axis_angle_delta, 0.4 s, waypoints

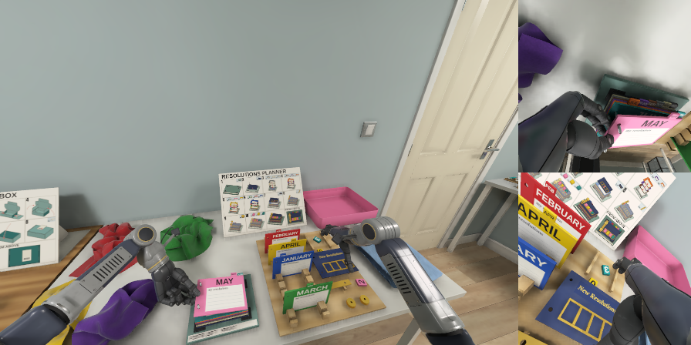R 522 -397 75, 0 0 -100, 100 0 0, 96, tips 15 -36 106, 21 130 107, 4 130 108, -12 131 105, -30 123 86. L 478 97 68, -55 -81 -20, 0 -24 97, 3, tips 14 -37 124, 23 -55 125, 6 -55 125, -10 -43 56, -22 -41 51. Base. Head -12 24. Camera 124 -20 614, 89 -19 -41, -21 -98 0

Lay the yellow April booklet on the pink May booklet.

right position: 0.0 0.0 0.0; thumb: 0.0 0.0 0.0; index: 0.0 0.0 0.0; middle: 0.0 0.0 0.0; ring: 0.0 0.0 0.0; little: -0.1 0.2 -0.3
left position: 1.7 2.6 2.5; rotation: -0.10 -0.99 -0.11 7.2; gripper: 1.0; thumb: 0.1 0.2 0.0; index: 0.0 -0.5 0.0; middle: 0.0 -0.3 0.0; ring: 0.0 0.1 0.0; little: 0.0 0.0 0.0
base: 0.0 0.0 0.0
head: 0.0 -0.1
